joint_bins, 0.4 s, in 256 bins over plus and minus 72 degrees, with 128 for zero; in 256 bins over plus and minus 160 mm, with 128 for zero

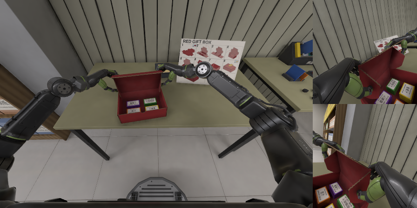R joints 64 33 -59 82 100 -38 -10, 594 -16 966, 3 63 -78, 69 55 47, 48, tips 17 17 124, 21 79 125, 4 80 125, -13 80 122, -28 82 109. L joints 36 55 -29 106 80 -39 12, 549 199 967, 26 -57 -78, -85 25 -47, 48, tips 16 -17 124, 21 -80 126, 4 -79 126, -13 -80 122, -27 -82 109. Torso joints 366. Base. Head 0 49. Camera 100 1 1332, 66 0 -75, 0 -100 0

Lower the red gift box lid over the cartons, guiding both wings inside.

118 133 128 136 126 134 125 133 126 126 129 128 128 128 128 128 128 128 128 128 128 128 128 114 132 127 134 125 140 127 132 127 129 128 128 128 128 128 128 128 128 128 128 128 128 128 128 128 128 128 128 128
